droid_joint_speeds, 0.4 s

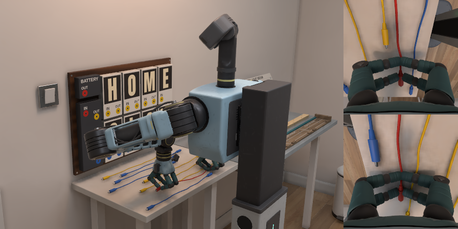R joints 53 80 -94 135 54 -67 61, 277 -266 -10, 0 0 -100, 100 4 0, 0, tips 19 -4 106, 19 6 107, -19 10 106, -19 -10 106. L joints 68 34 -102 128 60 -83 98, 276 65 23, 0 0 -100, -100 1 0, 0, tips 19 4 107, 19 -5 106, -19 -10 107, -19 10 106. Torso joints 703. Base. Camera -662 1184 741, 60 -75 -27, -78 -63 1

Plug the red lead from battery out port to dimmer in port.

[0.11, 0.15, 0.13, 0.21, 0.19, -0.16, -0.04, 1.00, 0.000, 0.000, 0.000, 0.000, 0.001, 0.003, 0.000, 0.001, 0.003, 0.000, 0.000, 0.000, 0.00, 0.00, 0.00, 0.01, -0.01, 0.00, 0.00, 1.00, 0.000, 0.000, 0.000, 0.000, 0.000, 0.000, 0.000, 0.000, 0.000, 0.000, 0.000, 0.000, 0.001, 0.000, 0.000, 0.000]
